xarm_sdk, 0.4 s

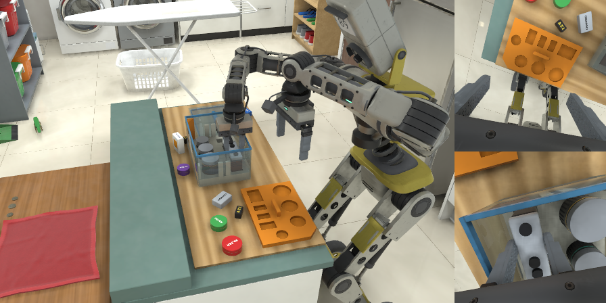R 432 -165 96, 0 0 -100, 99 -15 0, 38. L 387 117 283, 0 0 -100, 0 -100 0, 110. Base. Camera 864 890 871, -30 -77 -56, -93 37 -2
right.set_servo_cartesian([432.1, -164.6, 96.1, 179.8, -0.2, 81.2])
right.set_gripper_position(290)
left.set_servo_cartesian([386.9, 117.0, 282.7, 180.0, 0.0, 0.1])
left.set_gripper_position(850)
base.move(0.0, 0.0, 0.0)

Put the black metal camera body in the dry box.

right.set_servo_cartesian([432.2, -164.7, 92.4, 179.8, -0.1, 81.2])
right.set_gripper_position(186)
left.set_servo_cartesian([387.0, 116.9, 282.7, 180.0, 0.0, 0.1])
